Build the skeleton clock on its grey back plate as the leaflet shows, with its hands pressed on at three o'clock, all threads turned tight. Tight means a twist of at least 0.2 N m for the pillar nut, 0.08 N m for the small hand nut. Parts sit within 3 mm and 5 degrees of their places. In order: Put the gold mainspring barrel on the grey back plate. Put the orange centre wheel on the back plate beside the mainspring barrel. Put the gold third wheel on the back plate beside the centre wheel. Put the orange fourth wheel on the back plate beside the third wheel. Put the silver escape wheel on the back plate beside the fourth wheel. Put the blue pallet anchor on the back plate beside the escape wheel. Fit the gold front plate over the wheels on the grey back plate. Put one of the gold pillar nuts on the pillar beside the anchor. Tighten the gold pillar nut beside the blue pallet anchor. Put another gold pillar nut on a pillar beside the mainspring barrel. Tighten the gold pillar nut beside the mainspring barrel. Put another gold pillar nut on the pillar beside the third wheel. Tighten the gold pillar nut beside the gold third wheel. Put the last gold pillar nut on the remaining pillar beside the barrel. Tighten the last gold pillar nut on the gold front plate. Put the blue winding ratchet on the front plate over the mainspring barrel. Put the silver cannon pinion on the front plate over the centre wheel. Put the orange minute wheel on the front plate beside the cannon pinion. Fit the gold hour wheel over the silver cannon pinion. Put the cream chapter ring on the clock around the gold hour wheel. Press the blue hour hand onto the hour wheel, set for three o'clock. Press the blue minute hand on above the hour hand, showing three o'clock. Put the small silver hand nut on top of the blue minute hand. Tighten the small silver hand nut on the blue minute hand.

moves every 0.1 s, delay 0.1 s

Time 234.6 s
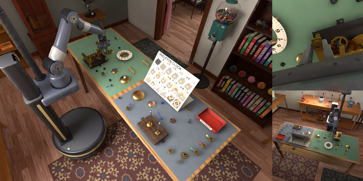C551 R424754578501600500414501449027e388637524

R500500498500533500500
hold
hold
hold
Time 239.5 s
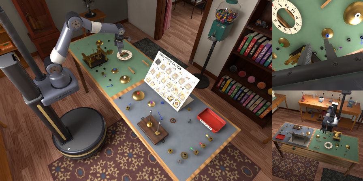C551 R463726549491599513530515406035e402634502

R512495489503482498500
R512494489503481498500
R512494490503482498500
R513494490503482498500
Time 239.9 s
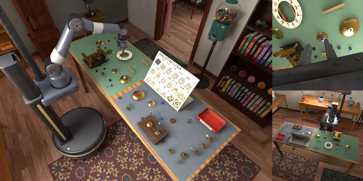C551 R468723545490598515555518418035e405635500

R513494490503481498500
R513494489503481498500
R512495489503482498500
R512495490503482498500
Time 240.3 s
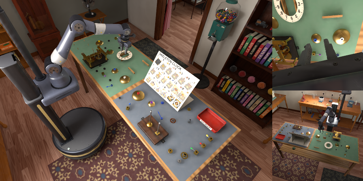C551 R474720541488598516576519437035e408637498

R512494490503482498500
R513494490504482498500
R513494489504482498500
R513494489504482498500
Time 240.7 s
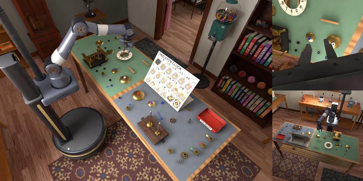C551 R479718537487598518590519462035e411640496

R512495490504482497500
R513495490504482497500
R513494489503482497500
R513494490503482497500
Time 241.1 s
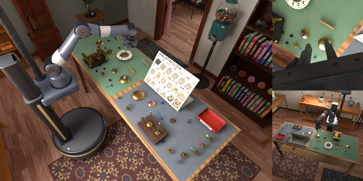C551 R485715533486597520598517489035e415643494

R513494490504482497500
R513494489504482497500
R513494490504482497500
R513494490504482497500
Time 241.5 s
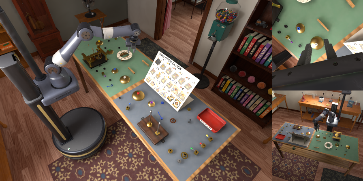C551 R490712529485597521598512516035e419647492

R513495490505482497500
R513494490505482497500
R514494489504482497500
R515494489504482497500
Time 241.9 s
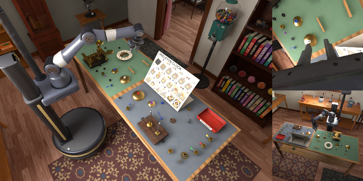C551 R495709525483596523590506543035e424653490

R514495491504484497500
R509496494503490498500
hold
hold
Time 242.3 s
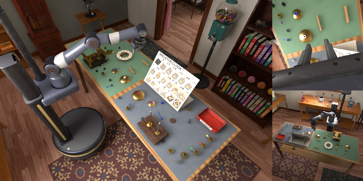C551 R499707522482596524580500560035e429661489

hold
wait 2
R503500499
R504500500
hold
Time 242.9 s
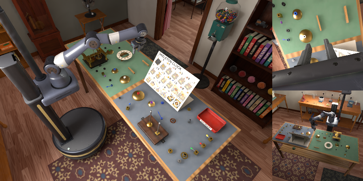C551 R499707522482596524581500559035e429661489

R502500499
hold
hold
B500498500
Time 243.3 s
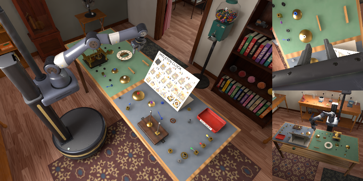C551 R499707522482596524581500559035e429662489

B501493500
B503486500
B505478500
B506470500
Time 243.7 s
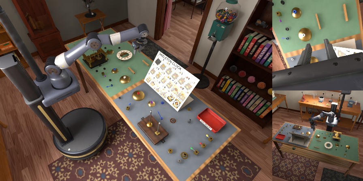C551 R502707519482596524581500559035e432662487

B506463500
B507457500
B509450499
B510444499
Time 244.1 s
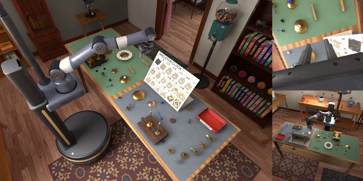C551 R514707507482596524581500559035e443662476

B511441500
B512438500
B512434500
B512431499
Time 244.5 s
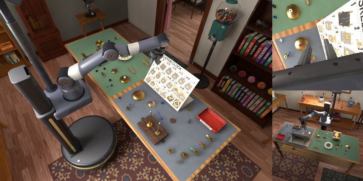C551 R534707489482596524581500559035e462662458

B512426499
B513425500
R495499504 B513430500
R497501499 B513432499
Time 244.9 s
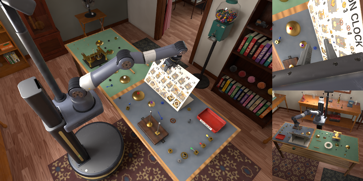C551 R557707467482596524581500559035e482659438

B512435499
B511438500
B511441500
R498500500 B510445500
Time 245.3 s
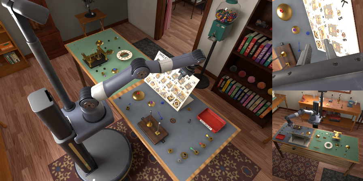C551 R578707446482595524581500559035e503658418

R498500501 B509449500
B508456500
B507462499
B506468499
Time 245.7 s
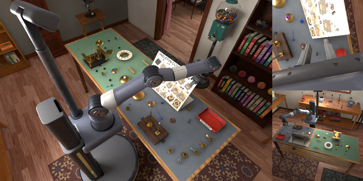C551 R594707432482595524581500559035e519658402

B504475500
B503483500
B502492500
hold
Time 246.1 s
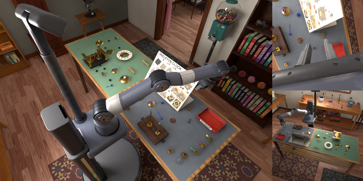C551 R601707424482595524581500559035e527658394

hold
hold
hold
R500513501
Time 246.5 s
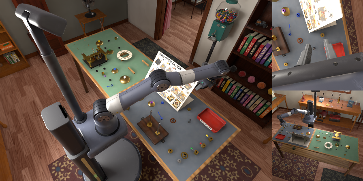C551 R601707425482596524581500559035e528658394

R500526504
R501538504
R501544503
R500547502500499500500
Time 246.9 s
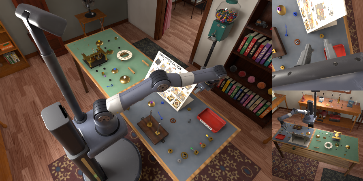C551 R601719426482595524581500559035e529659395

R500547502
R500548501
R500547501
R500545501
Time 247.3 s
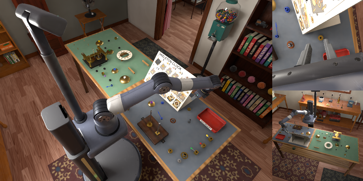C551 R602740427482595524580501560035e531665396

R500542501
R500534501
R500525500
R499513500
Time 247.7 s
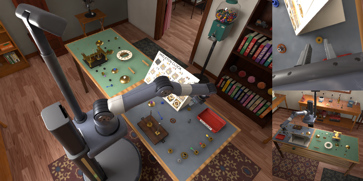C551 R602756428482595524580501560035e534672397

R499504500
hold
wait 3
R498500500
hold
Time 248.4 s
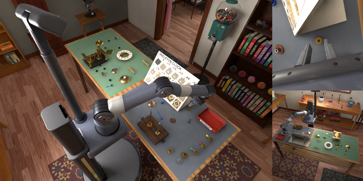C551 R602758428482595524580500559035e535674397

R498500500
hold
hold
R499515500
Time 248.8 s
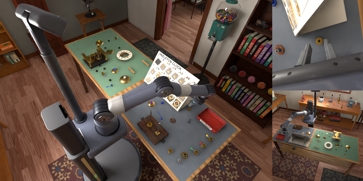C551 R602758428482595524580500559035e534673397

R498530500
R498535500
R499530500500500499500
R499523500
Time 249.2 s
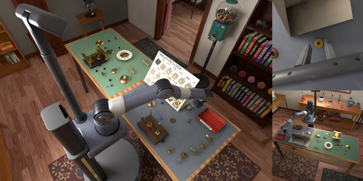C551 R601770428482595524580501559035e536679397

R499517500
R499510500
hold
R499501500
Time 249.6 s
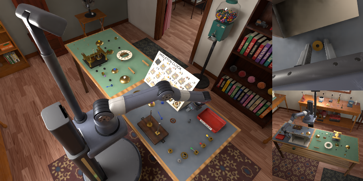C551 R601776428483596524580500559035e537683398

hold
R499501500500500500485
hold
hold
